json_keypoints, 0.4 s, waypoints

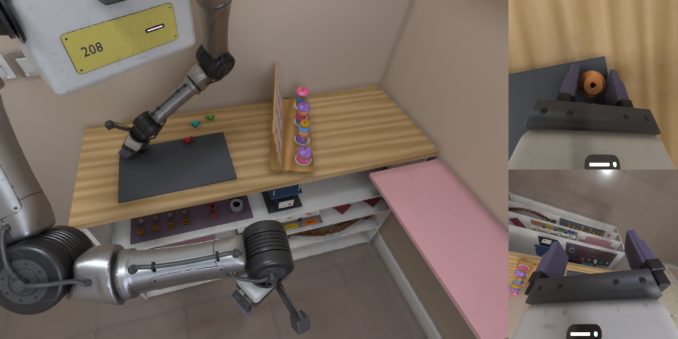R 506 -43 1082, 0 0 -100, 0 -100 0, 94. L -269 -7 877, -49 -45 -74, -68 74 0, 42. Base. Camera 630 -195 1679, -46 45 -76, 69 73 1
{"right": {"points": [506.3, -42.5, 1201.6, 506.4, 14.5, 1081.6, 506.5, -99.5, 1081.6]}, "left": {"points": [-210.0, 46.8, 965.9, -290.2, 15.7, 876.7, -248.3, -30.2, 876.6]}, "base": [0.0, 0.0, 0.000]}

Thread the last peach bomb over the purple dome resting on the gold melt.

{"right": {"points": [506.3, -42.7, 1201.4, 506.3, 14.3, 1081.4, 506.4, -99.7, 1081.4]}, "left": {"points": [-205.2, 52.0, 994.0, -284.4, 19.8, 904.7, -244.5, -23.8, 904.6]}, "base": [-0.1, -0.1, 0.000]}
